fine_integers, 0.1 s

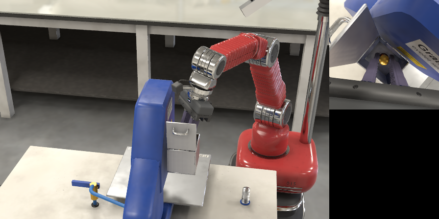R 611 -290 269, 16 -24 -96, -85 -53 0, 26. Camera 1869 -112 1135, -85 -16 -50, -18 98 0
61135,-29031,26908,26041,-14411,3874,2586

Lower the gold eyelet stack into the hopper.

61179,-29031,25682,26046,-14419,3879,1599
